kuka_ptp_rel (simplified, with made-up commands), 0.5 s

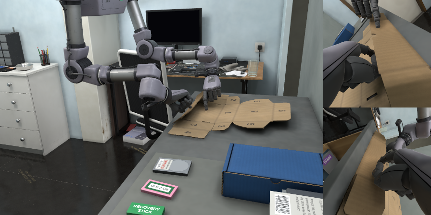R joints -11 -2 106 52 -64 -109, 421 -115 869, 59 16 -79, 2 97 22, 0, tips 33 78 94, 27 114 120, 5 40 64, -11 37 58, -27 36 55. L joints 13 -8 79 38 -82 -93, 481 76 843, 18 -14 -97, -2 99 -15, 0, tips 33 -78 94, 26 -110 121, 5 -40 64, -11 -38 59, -27 -36 54. Torso joints 666. Base. Camera 677 -1158 1297, -31 88 -34, 95 32 -5

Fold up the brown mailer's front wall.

R: PTP_REL {A1 0.27, A2 0.04, A3 -0.53, A4 0.13, A5 0.18, A6 -0.20}
R: SET_index({index_x -0.8, index_y -3.2, index_z 0.9})
L: PTP_REL {A1 -0.04, A2 -0.01, A3 0.10, A4 -0.01, A5 -0.06, A6 0.04}
L: SET_index({index_x -0.1, index_y 1.1, index_z -0.5})
